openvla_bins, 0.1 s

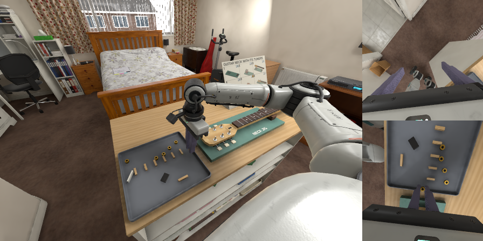R 39 116 533, 0 78 62, -47 -55 69, 15. L -470 176 205, 0 79 62, 17 -61 77, 128. Base. Camera 467, 0 -78 -62

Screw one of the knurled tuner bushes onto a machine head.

135 118 125 128 113 116 1 128 128 128 128 128 128 255 128 128 128
